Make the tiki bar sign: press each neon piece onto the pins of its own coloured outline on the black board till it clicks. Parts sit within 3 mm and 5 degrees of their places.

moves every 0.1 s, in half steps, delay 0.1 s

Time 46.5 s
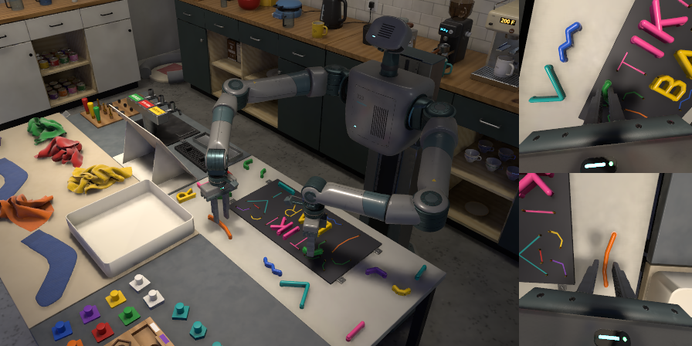C535 R462785580500600500420500441033e476693661 L542785535500600499523501597013e621713505

R500528502 L502518502
R500538504 L502526504
R500536502 L502526502500502502500
R502526502 L502530502498502502500
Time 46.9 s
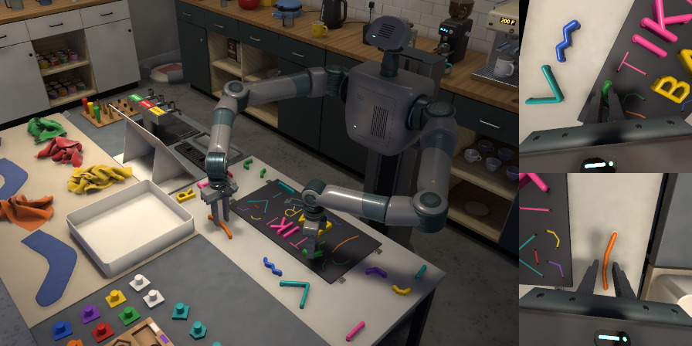C535 R461790580500600500420500440033e476696660 L542789535500600499523501597013e621715506

R502516502 L502534502494500502500
R502508502 L502536502492500502500
R500504502500500500467 L502542500490500502500
L502544500
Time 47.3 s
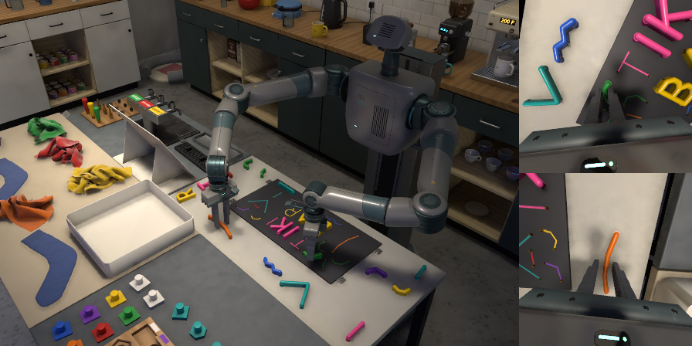C535 R462792580500600500420500440018e476698659 L542791535498600496523504597013e621717506

L502542500
L502526502
L502508502
R500502498 L502504502
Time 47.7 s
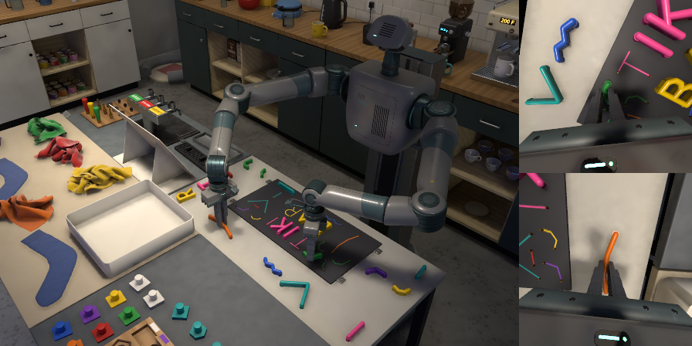C535 R462792580500600500420500440010e477698659 L542791535499600494524506597013e621716506

hold
hold
hold
L502502502502500500510
R502498502 L502502502502500500506
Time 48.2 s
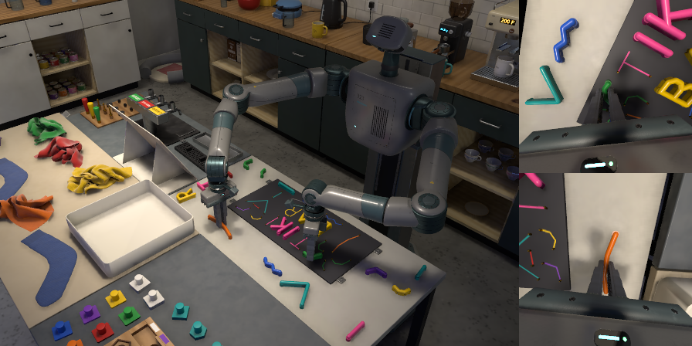C535 R461792580500600500420500440010e476698660 L542791535499600494524506597013e621716506

R502482502 L502500502
R506460502500498502500 L500492500500500500500
R526438495500492502500e502458498 L500474502
R556428491500482500500 L506458500
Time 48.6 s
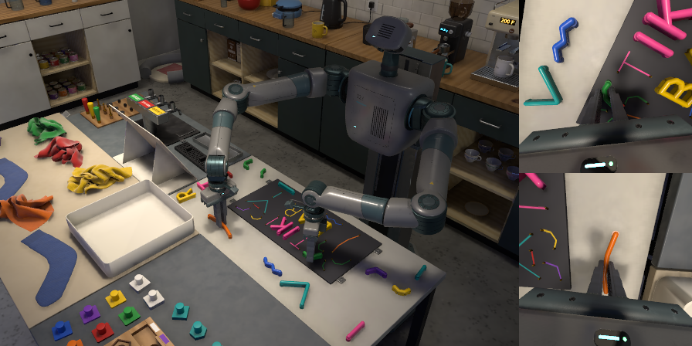C535 R462789580500600500421500439010e476694661 L542791535499600495524505597019e621716506

R596438480500470500500 L532446485
R627456471500460500500 L563444467
R647476465500450500500 L599454444502500500500
R655488465500442498500 L625468431504502500519
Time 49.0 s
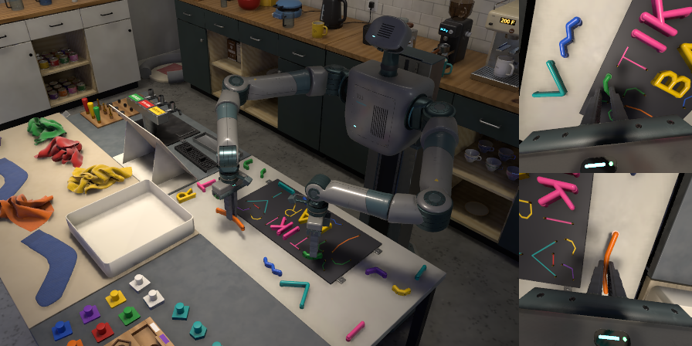C535 R478779576499600500433499426010e478687657 L548782531499600494524506597019e630711502

R657496465500438498500 L642486423
R657498465500436498500 L646494421504502498500
R657498467500436498500e538498423 L646498421504502498500e660478493
R655498467500436500500 L644498421504502498500
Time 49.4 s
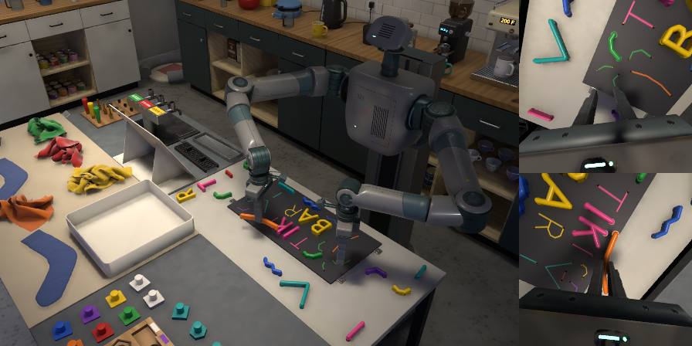C535 R505779570500600500464500407010e482687647 L571780518499600497525504597038e658708499

R655498467500436500500 L646500421
R655498467500438500500 L644502423502502498500
R655500467500438498500 L633510429502502498500
R655500467500436498500 L613516440502502498500
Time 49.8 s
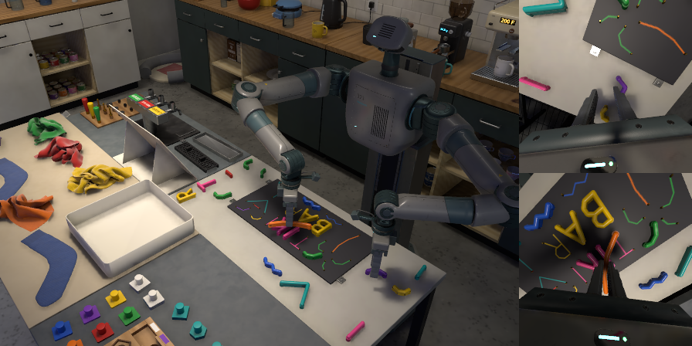C535 R531779564499600500501500400010e491686632 L596780505499600499526502597038e684705502

R653500467500436498500 L585524454502502498500
R651504467500438498500e584508408 L559528469
R639510471500444500500e584510416 L532520483
R621518474500450500500
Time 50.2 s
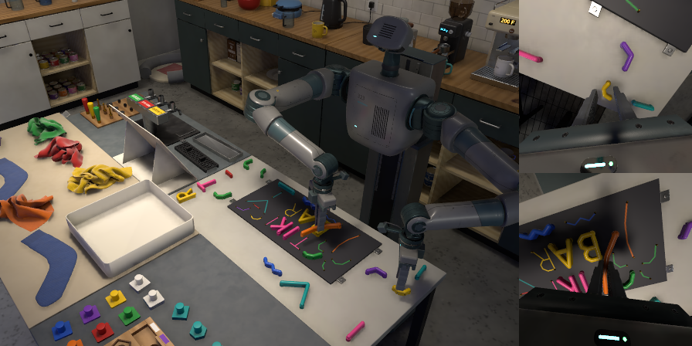C535 R558779558500600500538500407010e505688617 L610785497500600500527500596038e695705505

R590526482500460500500
R562528489498470498500
R532520495498482498500 L498498504
R514510500
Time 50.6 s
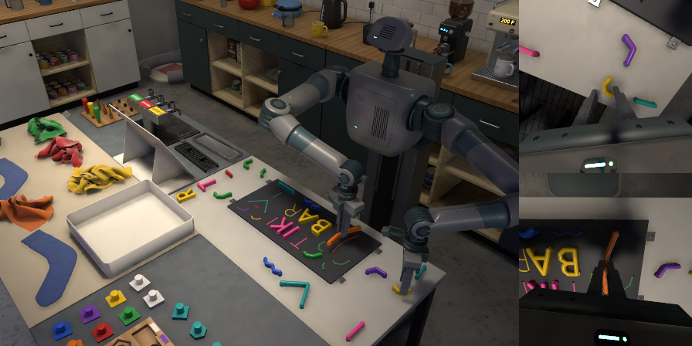C535 R573784554500600501558501419010e514692609 L612785496500600500527500596038e695705506

hold
hold
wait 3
R498498504
L498496504
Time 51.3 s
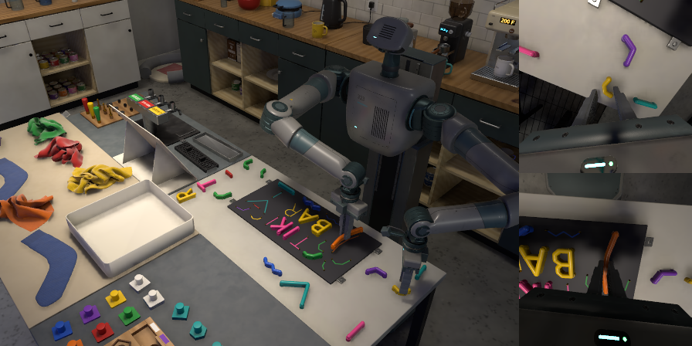C535 R574785554500600500560500420010e514692609 L611785496500600500527500596038e695705506

hold
hold
hold
hold
R500508502 L500512504e494498498
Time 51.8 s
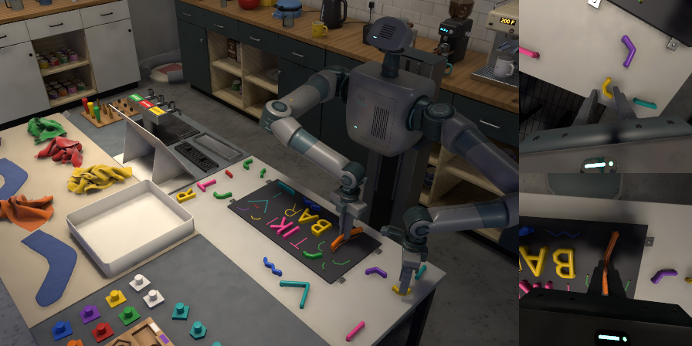C535 R574785554500600500560500420010e514692609 L611785496500600500527500596038e695705505

R500518502 L500526504
R500524502 L500536504
R500526502500500502500 L500536502
R500528502 L500526502
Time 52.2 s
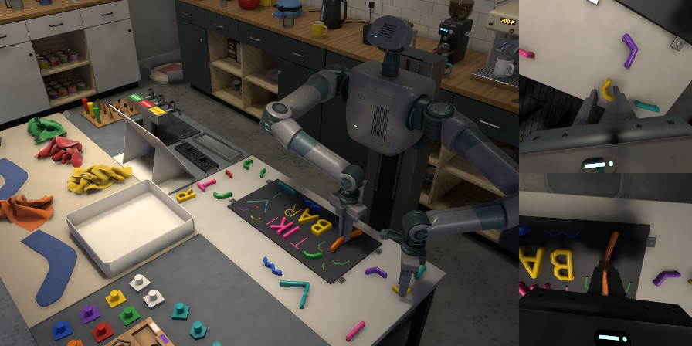C535 R574788554500600500560500420010e514694609 L611791496500600500527500596038e694706505

R500532502502500504500 L500518502
R500532504504500504500
R500534504506500506500 L500502502500498500462
R500536504
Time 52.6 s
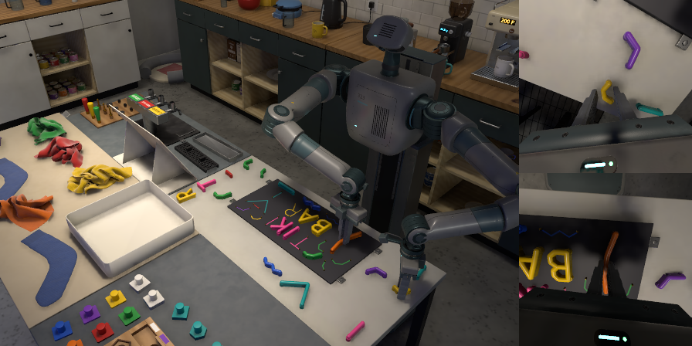C535 R574790554498600502560502420010e516695608 L611793497500600500527500596036e693707505

hold
R500522504
R500508504
R502504504
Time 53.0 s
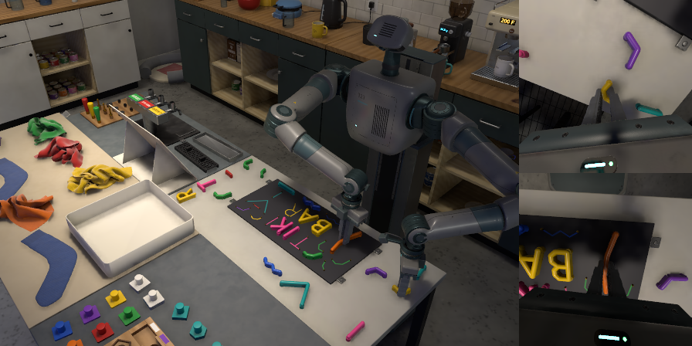C535 R573790554497600503560504420010e517695607 L611793497500600500526500597016e693707505

hold
hold
hold
R502502504500500498510
R502502504500500498507
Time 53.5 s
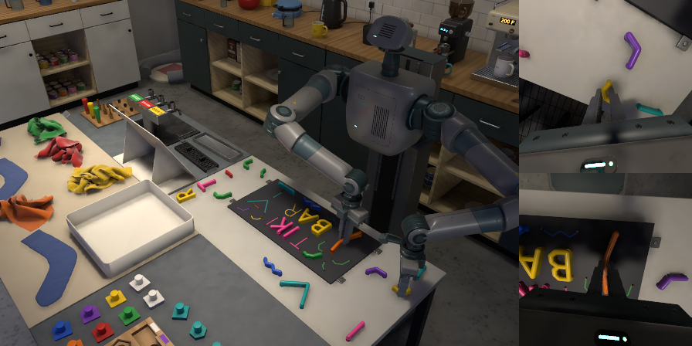C535 R573790554496600503560505420010e517695607 L611793497500600500526500597016e694707505

R500500504
R500492502 L502496502
R500476502 L502480502
R496460506 L498460504
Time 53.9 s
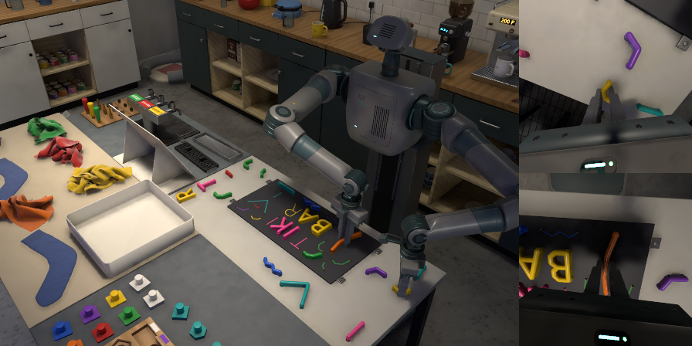C535 R574790554497600503560504420017e516695607 L611793496500600500526500596016e694707505

R478446524500506500500 L484436516
R455440549500512500500 L465424531
R428450577500522500500 L433434557500502498500
R406466598500530500516 L404452578e405502472
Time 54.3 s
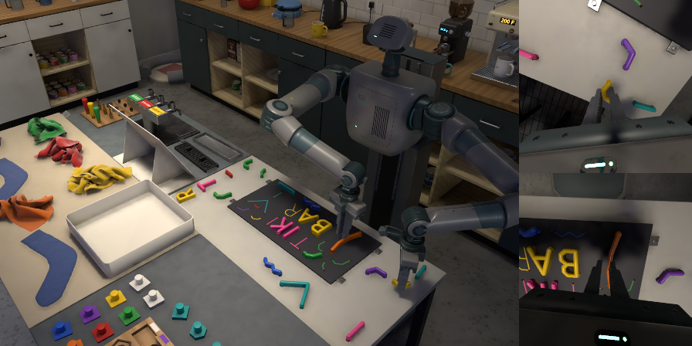C535 R569782559497600503556504418017e509688613 L608783499500600500526500597016e690704504

R394482610500538500500 L386474592e377510470
R390492614500544500500 L380488596e367512475
R392496616500546500500 L380496598e360518483
R392498616500548500500 L380496598500502502500e356520491
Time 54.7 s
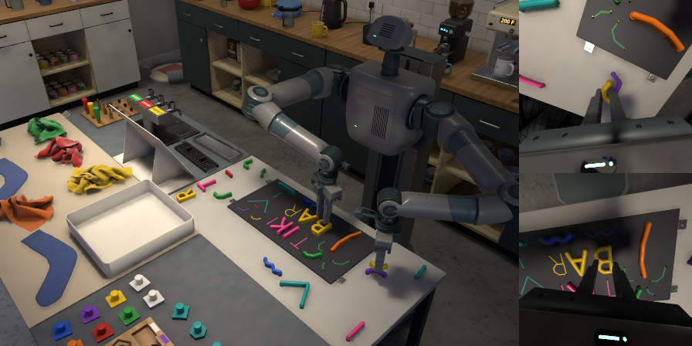C535 R551779577498600503536503407033e491684633 L588779514501600500527500596016e668706499

R392498616500548500500 L380498598e354518499
R392500616500548498500 L380498598e352514507
R390498614500546498500 L380498598
R390500616500546500500e447496657 L380498600
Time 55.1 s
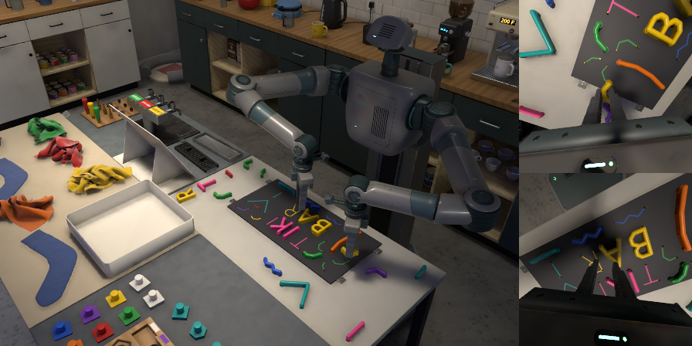C535 R532778596500600502509502400033e478683658 L568778530500600500528500596016e643709500

R390498616500546500500e459496661 L380498600
R392498616500548502500e469498663 L380498598
R392498614500548500500e481504662 L380498598500502502500
R392498614500548502500e491506662 L380498598
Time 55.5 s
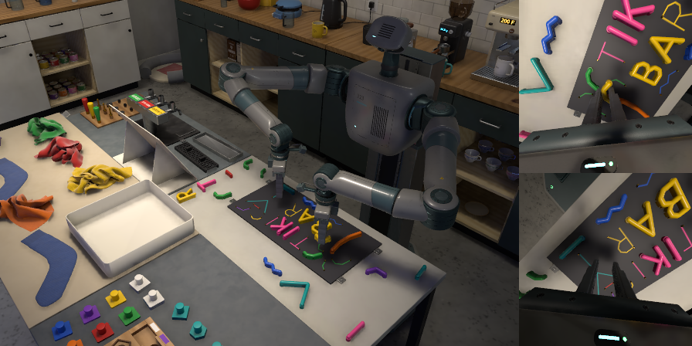C535 R513778615500600502481502402033e471682687 L547778547501600500528500596016e617710507

R392500614500546500500e501510664 L380498598
R392500614500546502500e511512660 L382498596
R390498614500546502500e521516652 L382498596500502502500
R392498612500548502500e529514641 L382500596
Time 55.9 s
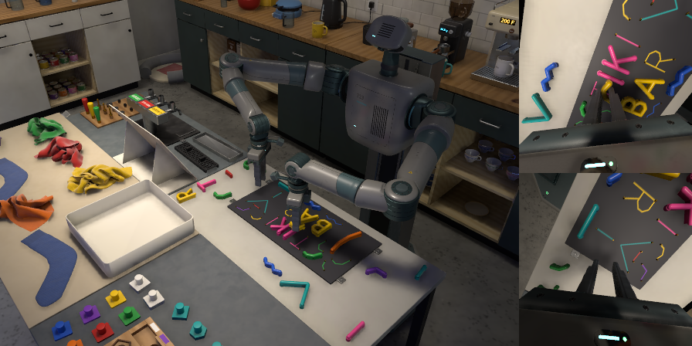C535 R494779635501600501454501411033e473684715 L526778564501600500528500596016e594711519

R392500612500548502500e535516627 L382502596
R394504610500546502500e538518617 L384506594
R404512602500542502500e536520595 L396514586
R418520588500538502500 L409520574
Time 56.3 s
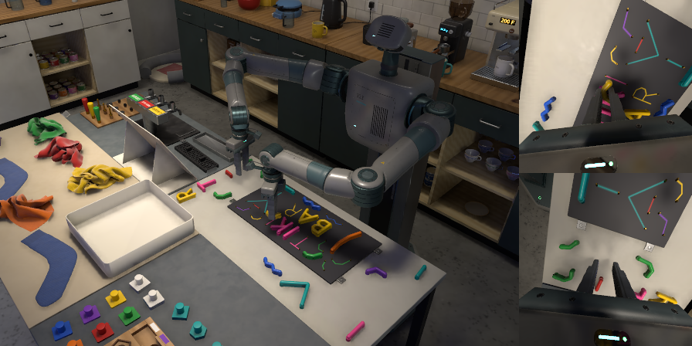C535 R475779654501600500431500427033e479687737 L505779580501600500529499596016e575711537

R439528565502530502500 L435528553
R459530543502522502500 L457532533
R478522522 L480526514500502502500
R492510508500506502500
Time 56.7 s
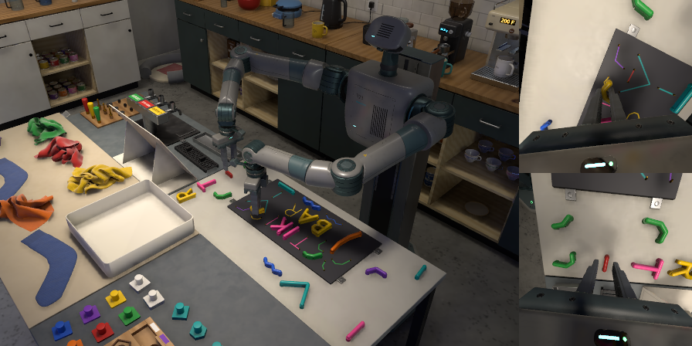C535 R464784665501600500420501440033e482690744 L494784589501600500529500596016e568714548

L500502502
hold
R504498500
hold
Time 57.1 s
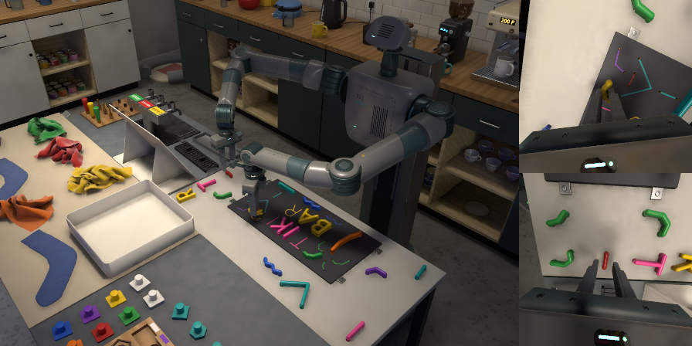C535 R464785665500600500419500441033e482690744 L493785589500600500530500595016e567714548

hold
hold
R506496498 L506498498
R506496496
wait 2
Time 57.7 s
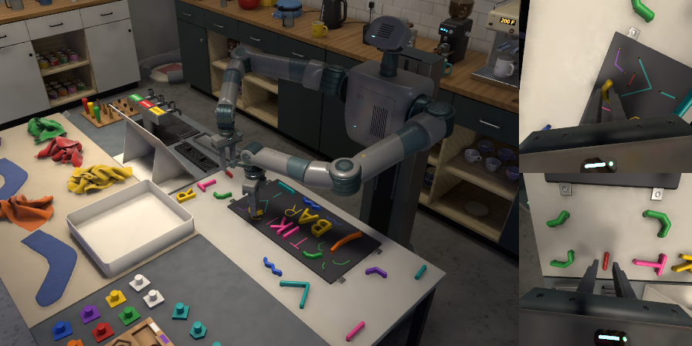C535 R464785665500600500419500441033e482690744 L493785589500600500530500595016e568714548

L504498500
hold
hold
R502512502 L502508500500498500500
R502526502500502500500 L504518500
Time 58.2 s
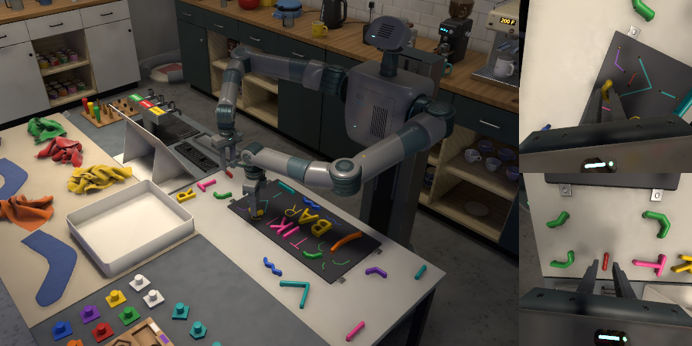C535 R464785665500600500419500441033e482691744 L493786589500600500530500595016e568714548

R502536502 L504524500
R502534500 L504524500500498502500
R504526500 L502528498496500502500
R504516500 L502534500494500504500
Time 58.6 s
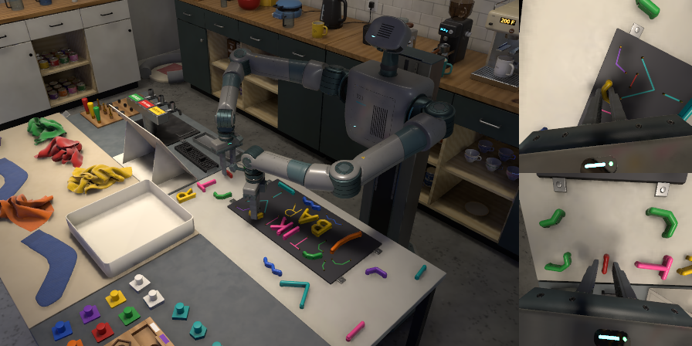C535 R464792665500600500418500442033e481693742 L493790589500600500529500596016e568717548

R502508500 L502536500492500504500
R502502500500500500467 L504540500490500504500
L504544500
L504542500
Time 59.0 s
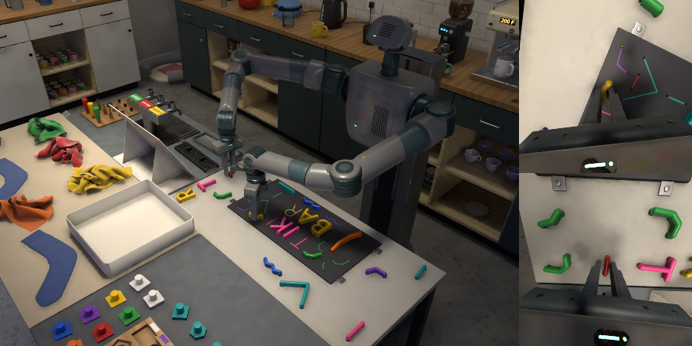C535 R465792665500600500418500442011e481693742 L493791589497600495529506596016e568717549

L504524502
L504508502
L504504502
hold
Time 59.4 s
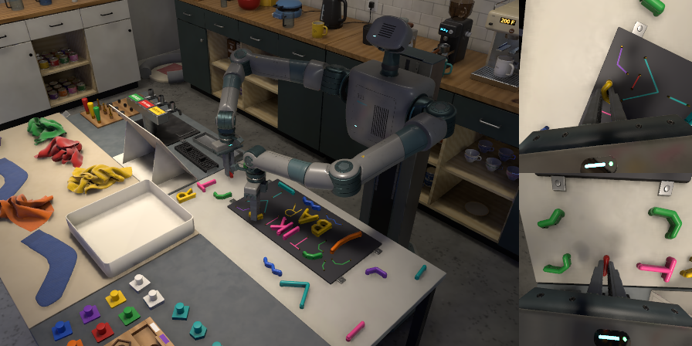C535 R464792665500600500418501442010e481693742 L493791589498600494529506595016e567716549

hold
hold
R502482500 L504502502500500500510
R502464498 L504500502500500500507
R508444486
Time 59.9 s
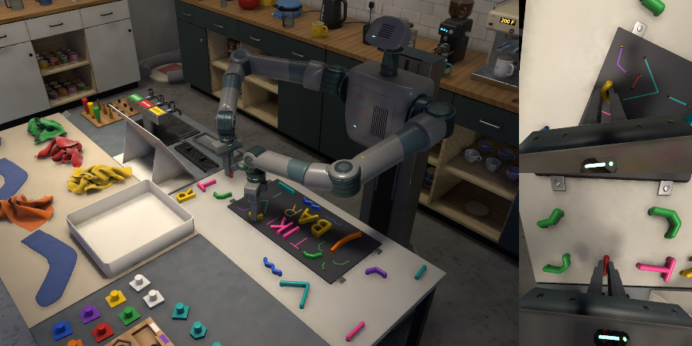C535 R464791665500600500418500442010e481692743 L493791589498600494529506595025e567716549

R519436470500498500500e492474480 L504490500
R535444441500496500500e481470456 L504476500
R546460417e471470429 L504460494
R556478401500496500500 L509448466502506500500
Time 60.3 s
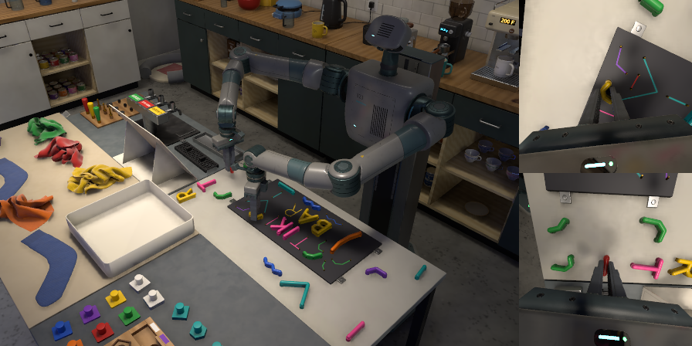C535 R467782659500600500419500441010e479688737 L493789589498600494529506595023e568715548

R556486393500496500500 L517442430502514498500
R560494393500494500500 L526454389502524498500
R560496393500494500500 L533470363504532498518
R560498393498494500500e478492380 L537486345504538498500
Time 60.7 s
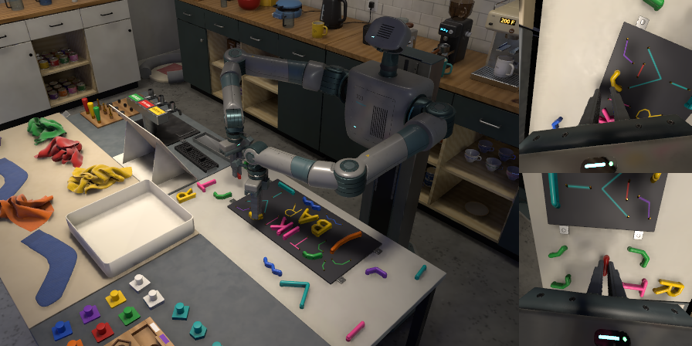C535 R477780641500600501421500439010e473686719 L496781577498600495538505592026e574710538

R560498393498494500500 L539492339504544498500
R560502393498494500500 L539498337504548498500
R558506395 L539502341504548498500
R552510403500496500500 L535508355502546496500
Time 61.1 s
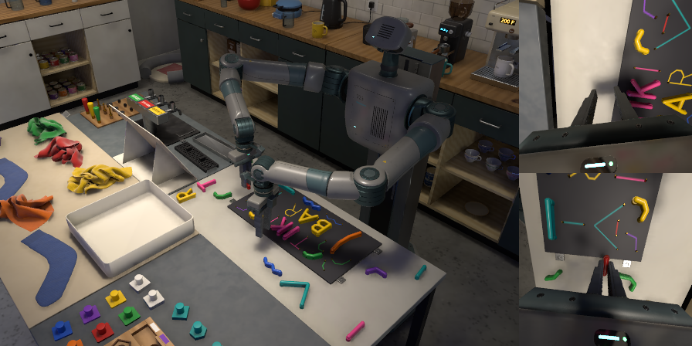C535 R487780623500600500423500436010e471685698 L502780549498600499560502580041e587708525

R546516417500496500500e500508402 L531514373502540498500
R535520439e502512424 L524522403500532498500
R525522459498496500500e503512448 L519526434500524498500
R514516478 L513520464
